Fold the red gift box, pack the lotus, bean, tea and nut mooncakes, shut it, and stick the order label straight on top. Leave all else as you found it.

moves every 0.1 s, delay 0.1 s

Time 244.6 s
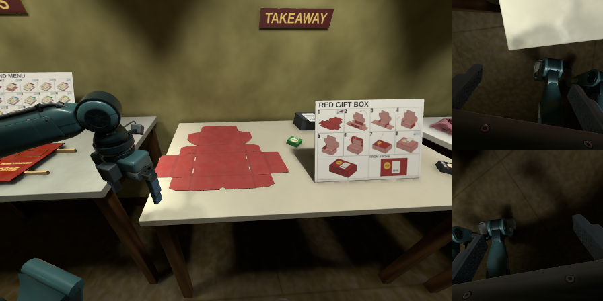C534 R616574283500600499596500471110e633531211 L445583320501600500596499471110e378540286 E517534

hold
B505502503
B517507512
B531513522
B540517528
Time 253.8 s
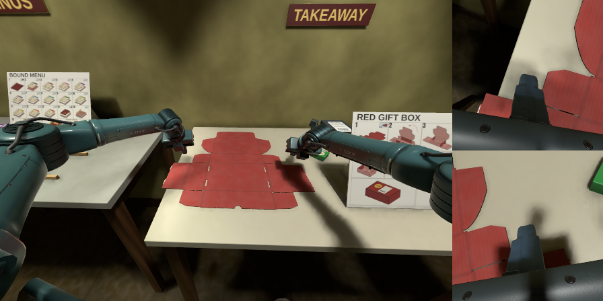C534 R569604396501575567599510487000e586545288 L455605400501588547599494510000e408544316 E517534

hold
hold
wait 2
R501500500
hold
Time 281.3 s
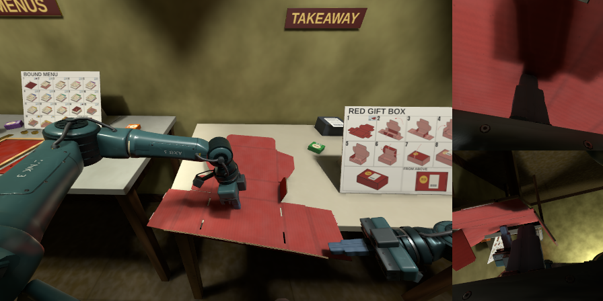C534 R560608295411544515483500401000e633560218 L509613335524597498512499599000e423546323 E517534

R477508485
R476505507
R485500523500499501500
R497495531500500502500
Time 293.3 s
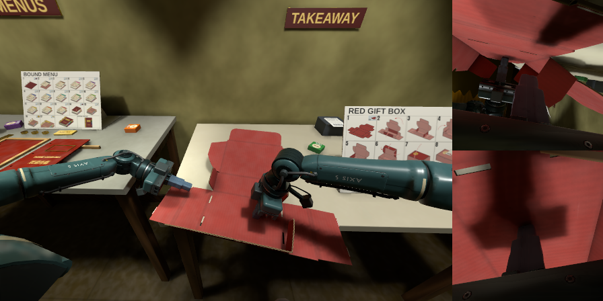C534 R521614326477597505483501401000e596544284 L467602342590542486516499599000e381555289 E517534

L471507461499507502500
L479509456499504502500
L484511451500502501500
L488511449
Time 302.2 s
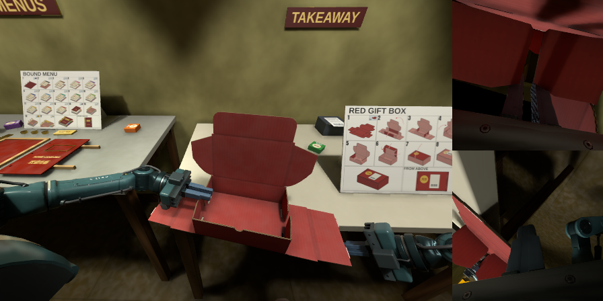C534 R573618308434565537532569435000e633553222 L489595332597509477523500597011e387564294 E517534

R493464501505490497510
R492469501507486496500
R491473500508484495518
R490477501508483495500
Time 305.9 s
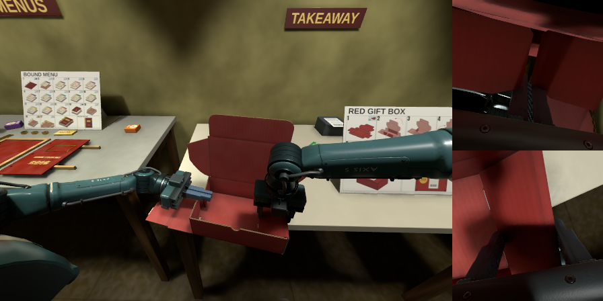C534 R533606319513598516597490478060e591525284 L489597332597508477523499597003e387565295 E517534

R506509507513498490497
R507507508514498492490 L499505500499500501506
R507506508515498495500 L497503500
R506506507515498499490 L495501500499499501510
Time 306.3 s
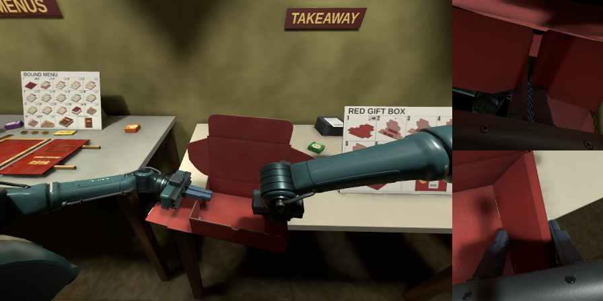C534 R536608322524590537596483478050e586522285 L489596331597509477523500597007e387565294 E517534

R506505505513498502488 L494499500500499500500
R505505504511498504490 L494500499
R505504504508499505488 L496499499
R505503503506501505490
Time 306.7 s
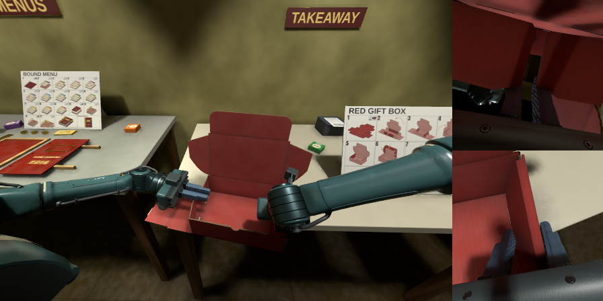C534 R538609324518584551597492479029e591523283 L487595331597509478523500597013e386563293 E517534

R505503502503501504490
R503502502502501502490
R503501502501501501490
R502500501501501501491
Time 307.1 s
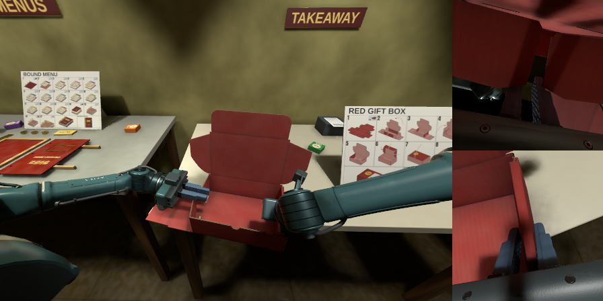C534 R539608324512583555598500479016e595524281 L487595331597509477523500597013e385563293 E517534

R501500500500501500492
R501500500500501499493
R500500501500501499495
hold
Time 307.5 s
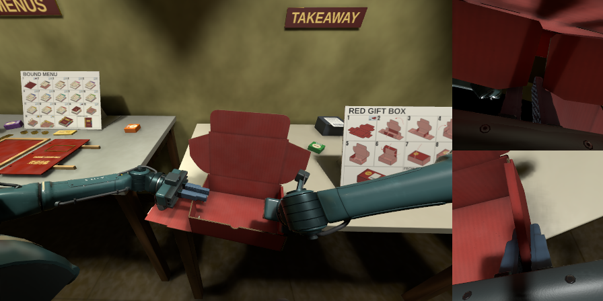C534 R539608324512583555598500479009e596524280 L487595331597509478523500597013e385563293 E517534

L498499500500500500505
L491489501
L481479501500500500513
L467481502
L456490503502500501500
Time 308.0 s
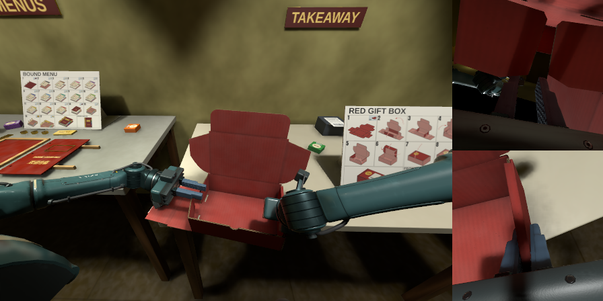C534 R539608324512583555598500478009e595524280 L481590331597509477523500597027e382559289 E517534

R500500504500498500500 L454498500505500502500
R500500508500494500500 L460502494507500504500
R500500515500490500500 L469505488511501506500
R500500519500487499500 L476507484515501508494
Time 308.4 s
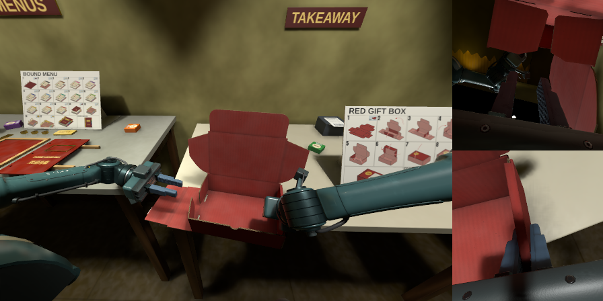C534 R539608327509583555599500483009e597524279 L464589330597515479522493597027e376551280 E517534

R500500516500489499500 L479508482516501509500
R500500509500494500500 L479508482516501509492
R500500504500497500500 L478509482516501509500
L479509482516501509495
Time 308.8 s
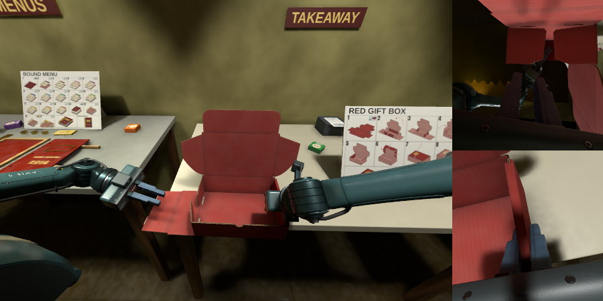C534 R539608332502583556600500496009e598524279 L454593323593532483525473593015e372541270 E517534

L480509483516501509500e495481474
L480510484517501510500
L481512488517501509500
L482515491516501509491
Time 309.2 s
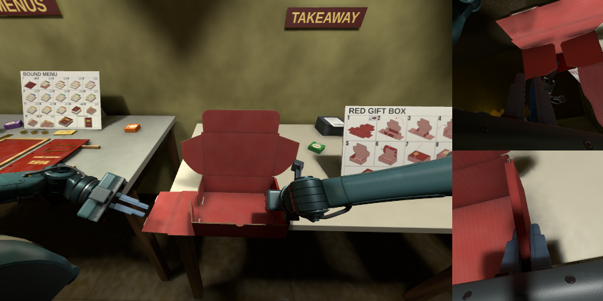C534 R539608333502583556600500497009e598524278 L446597316588547493531455584009e371533260 E517534

L484517495516501509500
L485519497516501510500
L487520500516501510500
L487522502517500509500
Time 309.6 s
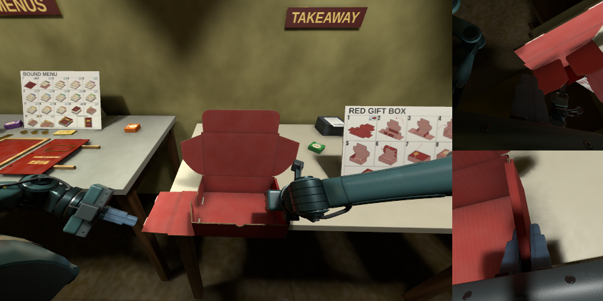C534 R539608333502583556600500497009e598524278 L439604314581558504539441571000e371529254 E517534

L487522502517500509500
L488520502515501509500
L493512501509501506500
L498505501
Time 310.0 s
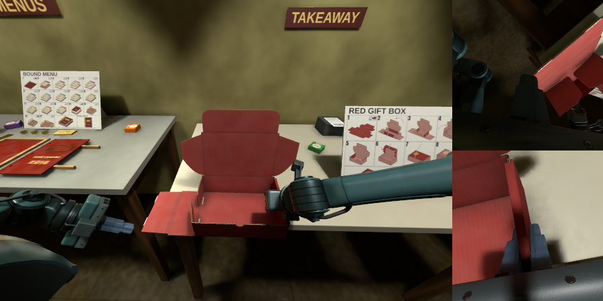C534 R539608333502583556600500497009e598524279 L435613315574565518547432556000e370529252 E517534

hold
L500500500
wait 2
L500499499
hold
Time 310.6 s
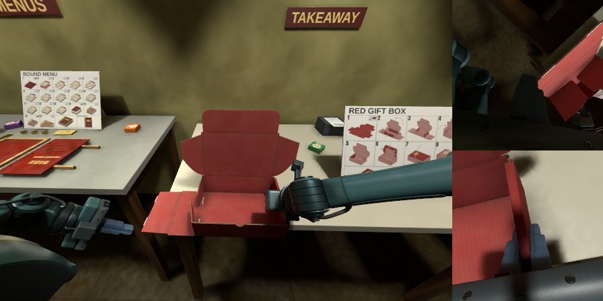C534 R539608333502583556600500497009e598524278 L434613315573566519547431555000e371529252 E517534

L501499499
hold
L500500500
hold
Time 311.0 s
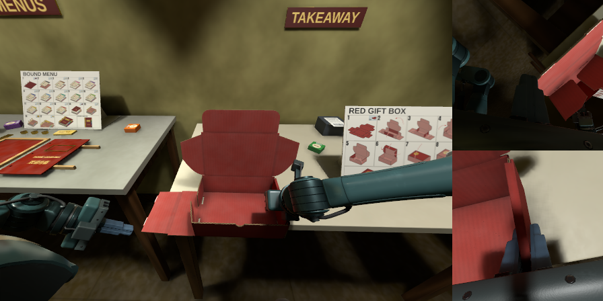C534 R539608333502583556600500497009e598524278 L435613314573566519547431555000e371529252 E517534

L502506501e498508499
L508518502e497518506
L517524504
L526518507
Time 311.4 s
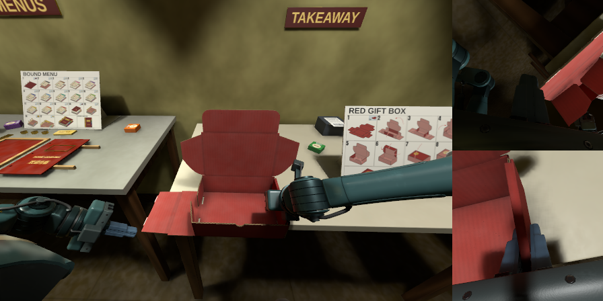C534 R539608333502583556600500497009e598524278 L438619315573565519547431555000e370534255 E517534

L526501507
L516480504501500500500
L508468505501501500500
L507468513501503500500
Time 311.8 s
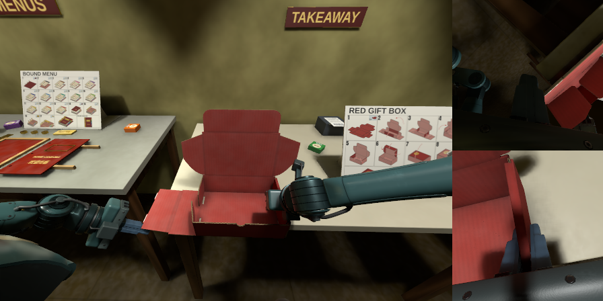C534 R539608333502583556600500496009e598523278 L445613318573566519548431554000e370534257 E517534

L506474521503505501510
L506477524505508501506
L507478521506511501511
L509477513508514502500
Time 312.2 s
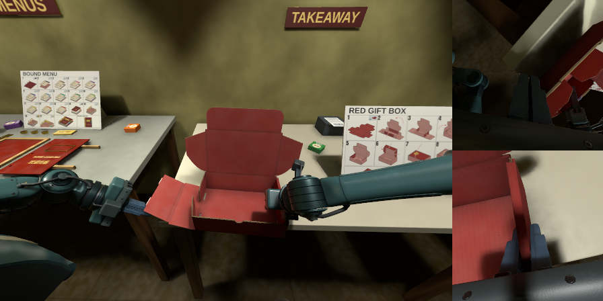C534 R540608333505583555600500492009e597524279 L448603326574566514555429545005e370536261 E517534

L510477506509516502517
L511479502509516502500
L513480501509516501515
L517481501509516500500
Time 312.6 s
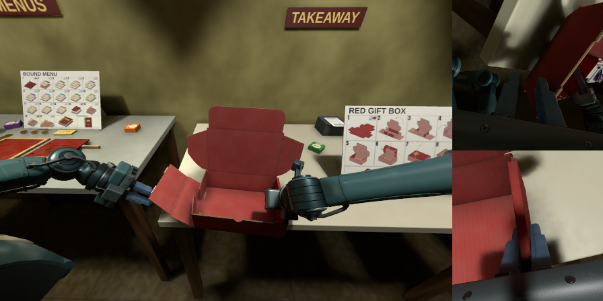C534 R539608333502583556600501495009e598524279 L452595327574567506565427521031e371538264 E517534

L522482501509516500519
L526484502508513500500
L529488501506510500521
L530494500
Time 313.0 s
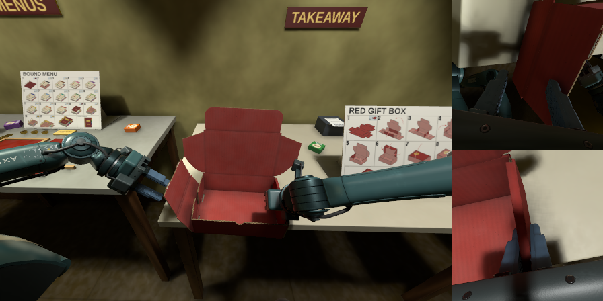C534 R539608333501583556600501496009e598524278 L462588328574567499567426500058e373542272 E517534

L532499499501502500509
L532504499500500500500
L532509499500500499494
L530513499
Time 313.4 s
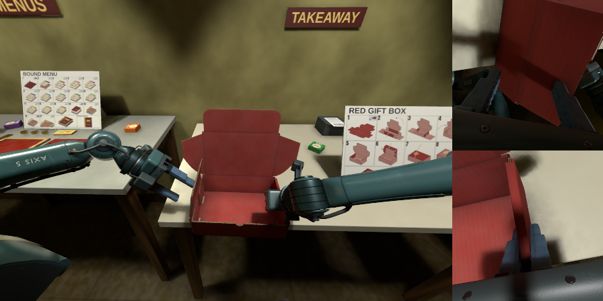C534 R539608333502583556600500497009e598523279 L476590327574567498567426498068e376548282 E517534

L524513499
L513509499
hold
hold
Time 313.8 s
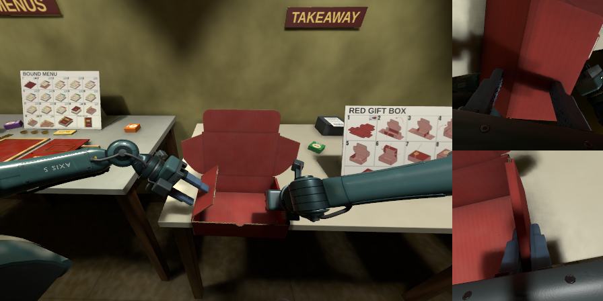C534 R539608333502583556600500497009e598524278 L482593327575567498567425498061e379551286 E517534

hold
hold
L504504500500500508500
L507507500500500515500
L508507500500501519500e519504528
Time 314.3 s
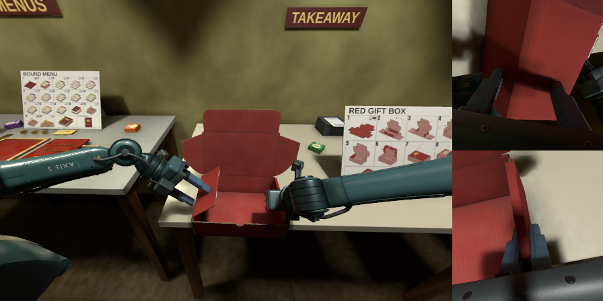C534 R539608333502583556600500497009e598524278 L483594327567574498574433497061e381553290 E517534

L506507500500500519500
L504506500500500519500
L502506499500500519500
L503507499501500519500
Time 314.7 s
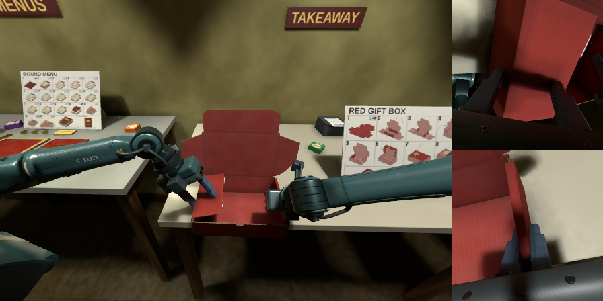C534 R539608333502583556600500497009e598524278 L485597327545589498589455497061e390554302 E517534

L503508500502500519500
L503510500503499519500
L503511500503499519500
L503511500504499518500
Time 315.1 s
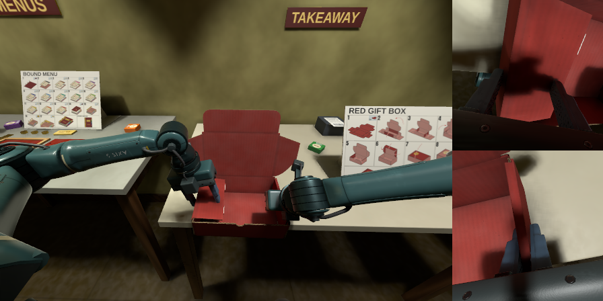C534 R539608333502583556600500497009e598524279 L485599328518598502598482497062e402553312 E517534

L503512500505500517500
L501513502508500515500
L499514504511500513500
L496513506513501511500
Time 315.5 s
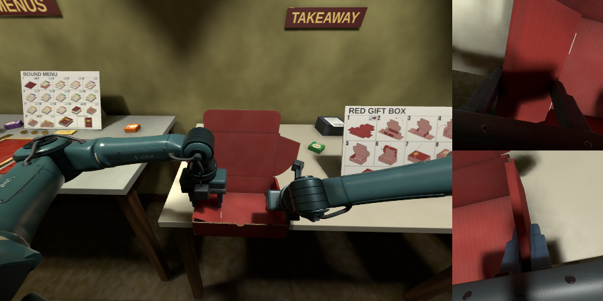C534 R539608333502583556600500497009e598524279 L485603329495599514600506496062e413553319 E517534

L495511507514501509495
L494509508516502507500
L495507509516502504490
L494506509515502501500
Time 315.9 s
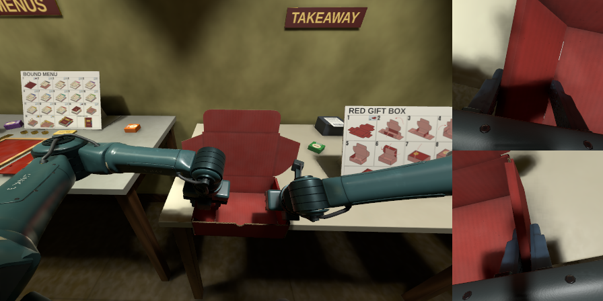C534 R539608333502583556600500496009e598524279 L483606332486592536599517496051e416554320 E517534

L495506509514502498490
L494506508513502496488
L496505506510501494490
L496504505507500493488
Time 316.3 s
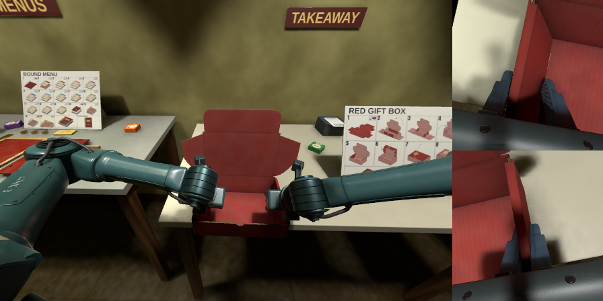C534 R539608333502583556600500496009e598524279 L481607334492585552599511496033e411555318 E517534

L496503504505500493483
L497502503503500495500
L498501503501499497490
L499501503500499498491
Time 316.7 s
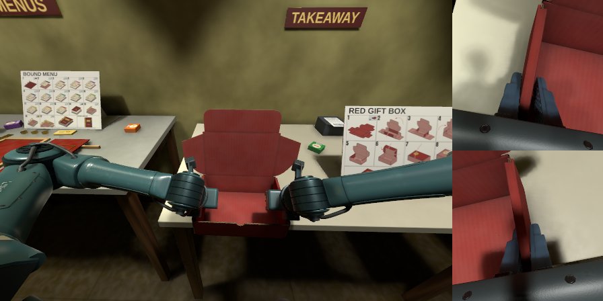C534 R539608333502583556600500496009e598524278 L480607335501583556600502496014e406555314 E517534

L500500502500499498493
L501500501500499499495
L501500501500499500495
hold
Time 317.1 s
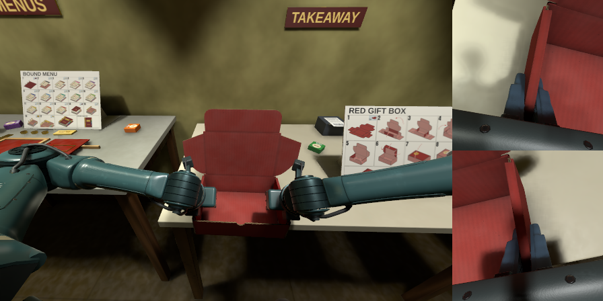C534 R540608333503583556600500496009e598523278 L480607335502583556600500496009e404555313 E517534

hold
R497500511501499500508 L501500513500499500508
R497500524 L501500525
R497500531500498500500 L501500531
R498500531 L502500531500498500500
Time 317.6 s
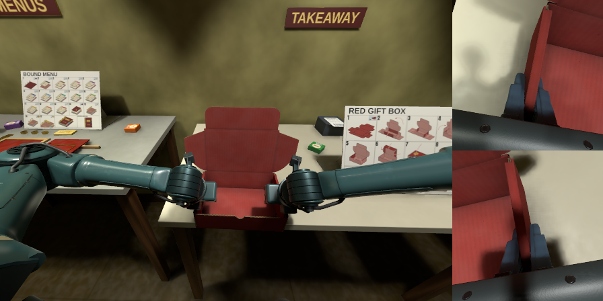C534 R540608341502583555600500496009e596524280 L480607343502583555600500497010e404554313 E517534

R498500530501498500500e489502507 L502499530
R498500529e488502507 L501500529e505495503
R498502525 L501502525
R498505518 L501505518
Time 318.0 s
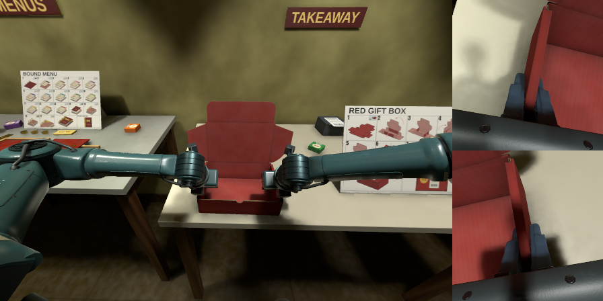C534 R540609353502583556600500497009e592526283 L480607355501583556600500497010e406553315 E517534

R498510509500498500508 L501510510500499500508
R498514504 L501514505
R498519501 L501518502
R497520500 L500519501
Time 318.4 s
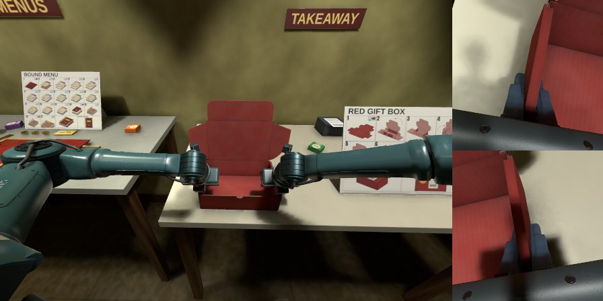C534 R540611356501582557600500498010e591528285 L481609358501583556600500498010e407554316 E517534

R497519500 L500518501
R497517500500499500500
L500516502500500500500
hold
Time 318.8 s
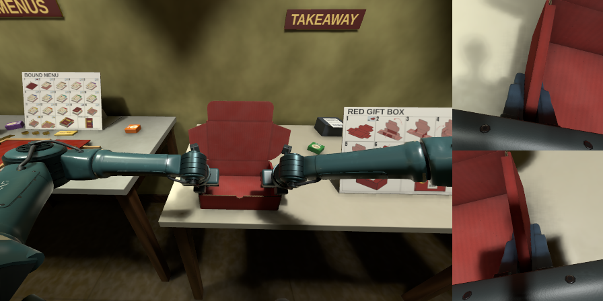C534 R540611356501583556600500497010e590529286 L481610358501583555600500498010e407555316 E517534

hold
R497516501
R498515501500499500510 L500514502501500500510
R498512501500499500504 L500511502501500500504
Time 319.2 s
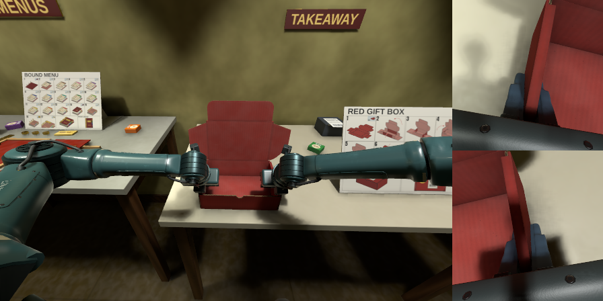C534 R540611356501583556600500498012e590529286 L481610358501583555600500498011e407555316 E517534

R498508501501499500515 L500508502501500500515
R498504501 L500504502
R499500501501500499520 L499500502501499501522
R499494500499501500500 L499494501499499501500
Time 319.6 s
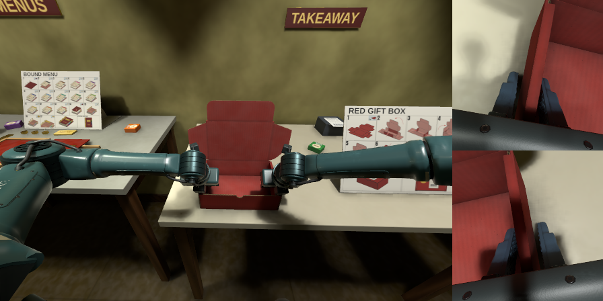C534 R539611355500584554600501499036e591528284 L481610357502584554600499498034e406554315 E517534

R500485498497501499508 L499485499497499501510
R501473495494501499500 L499473495493500501500
R501466492490500500506 L499466492490500501506
R501463492488500501500 L500462492488500500500
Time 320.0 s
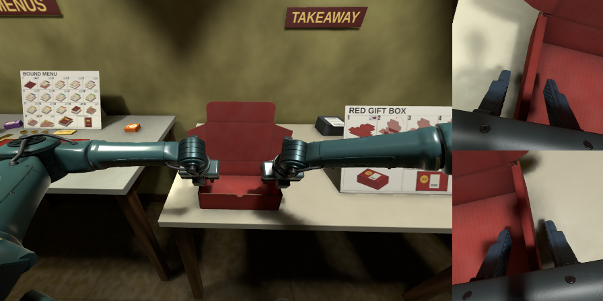C534 R539601353501589546600500499050e591522282 L481600355501589546600500498050e407549315 E517534

R500470492490500501500 L500469492490500500500
R499484496494500500500 L500483496494500500500
R500496499
hold
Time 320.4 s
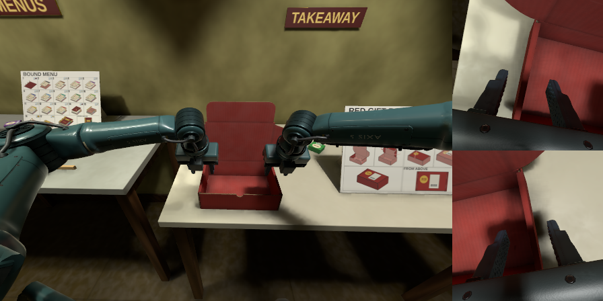C534 R539593351500593537600500499050e591519281 L481591353501593537600500498050e407545316 E517534

R500501500 L500501500
hold
hold
L499502500
R500501499
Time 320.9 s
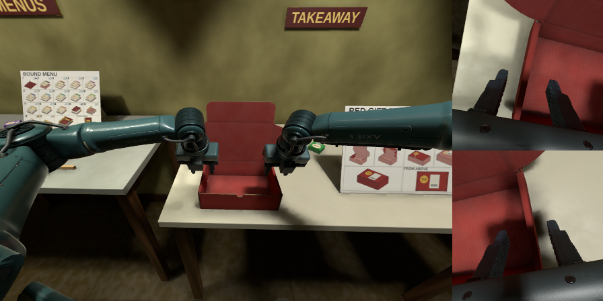C534 R539593351500593537600500499050e591519281 L480592353501593537600500498050e407546316 E517534

hold
R500501500
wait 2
E513498
E539492
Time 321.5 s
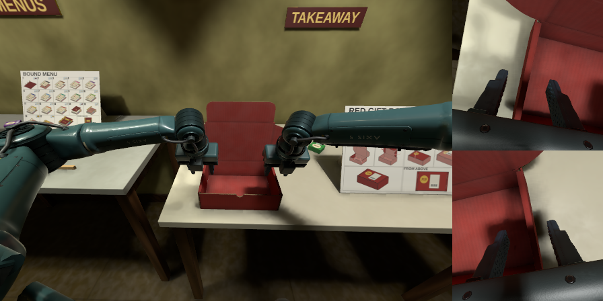C534 R539593351500593537600500498050e591519281 L481592353501593537600500498050e407546316 E517534

E573486
E605480
E626476
E633474
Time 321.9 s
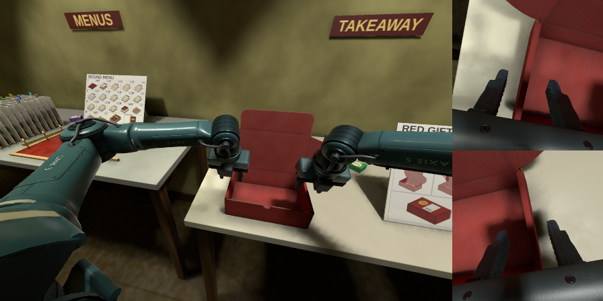C531 R575594332512593536595500468050e603520250 L520593352512593535594500467050e439547340 E535530

E624476
E601481
E565488
hold
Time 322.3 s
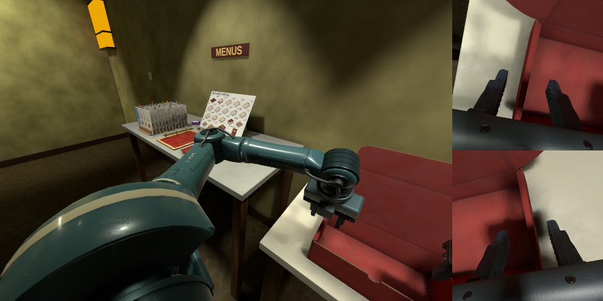C525 R616597283528593525567500426050e601522197 L578595327528593525567500426050e501549355 E564525

L501500500
hold
hold
hold
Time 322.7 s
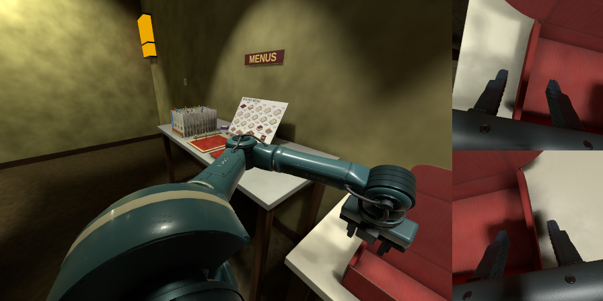C524 R620597274529593523562500421050e599523189 L585596321530593523561500421050e510550355 E568524

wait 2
E488503
E464509
E431518
E398527
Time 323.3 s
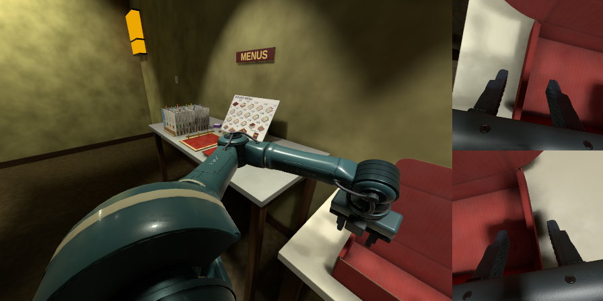C526 R614596288526593527570500429050e602522201 L574595330527593526570500429050e495549355 E561526

E371534
E355538
E350540
E357538
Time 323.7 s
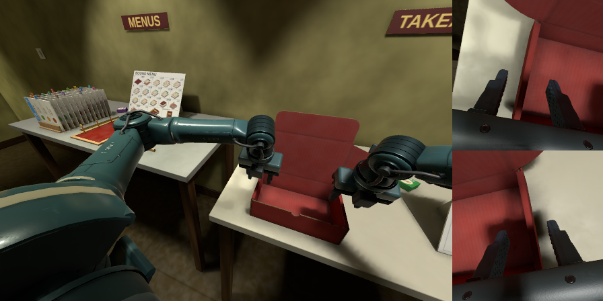C535 R563593341508593537598500479050e600519262 L506591354508593536598500478050e427545333 E528534

E376533
E405525
E442515
hold
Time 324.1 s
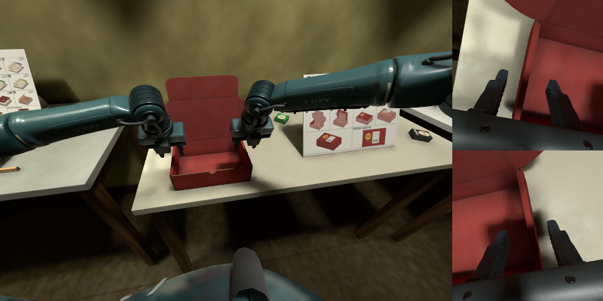C542 R507590358491593536597500524050e575516303 L450589345491593536597500523050e388543291 E502541

hold
hold
hold
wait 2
R514490489499502500505 L500484488498503500507
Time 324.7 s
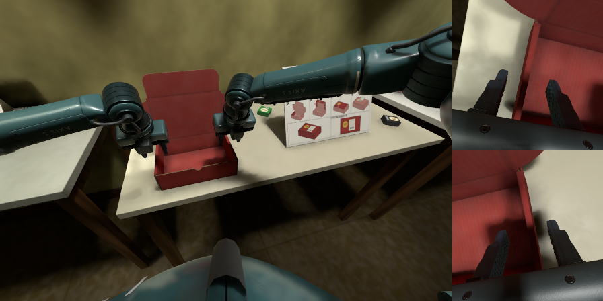C542 R502590358490593536596500527050e572516306 L445589343490593536596500527050e386543286 E500542

R528480478497505500509 L501467476495507499514
R536474472497506500500e534479481 L501458470495509499500
R535476473496505499504e532481479 L501459471494509499510
R535477473496505499500e532484477 L500459471494509499500
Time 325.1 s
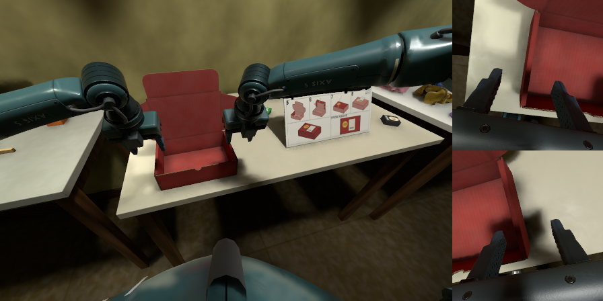C542 R513582349492594534598501521063e585508299 L445576334494595531598500517069e382537283 E500542

R535477473496505499504e533487476 L501459470494509499507
R535476472496505499500e533489475 L501459470494509500500
R535477473496506499505e532492473 L500461472494508500500
R535477473496506500500e531494471 L500473481496506499500
